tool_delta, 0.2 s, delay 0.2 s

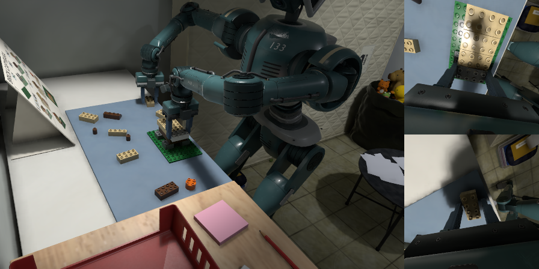R -160 631 1189, 0 100 1, 95 0 32, 43. L -18 584 882, -1 100 1, 86 0 52, 62. Base. Camera 659, 6 55 83, 99 -11 0

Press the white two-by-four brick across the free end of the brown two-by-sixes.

R500500501 L500500514500500500490 B500500500
